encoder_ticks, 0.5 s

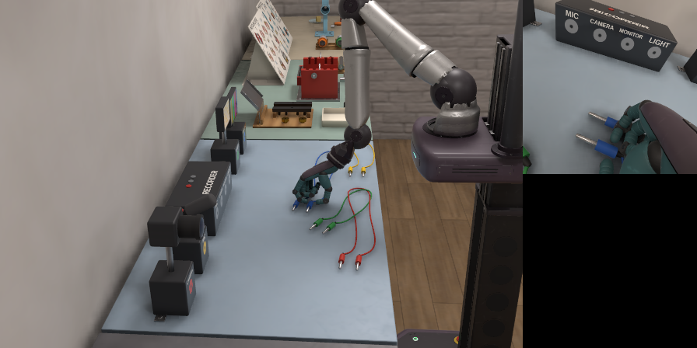R joints 34 58 21 132 -13 -42 2, 427 19 4, 6 34 -94, 99 -17 0, 11, tips 18 28 107, 18 65 108, 6 44 74, -10 40 66, -22 39 60. Torso joints 803. Base. Camera 358 1635 864, 12 -90 -42, -99 -11 -4
2430,2710,2289,3552,1899,1573,2066,11,18,28,107,18,65,108,6,44,74,-10,40,66,-22,39,60,803,0,0,2048

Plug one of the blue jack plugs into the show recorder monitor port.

2424,2737,2281,3540,1898,1558,2060,11,18,28,107,18,66,107,6,44,74,-10,40,66,-22,39,59,803,0,0,2048
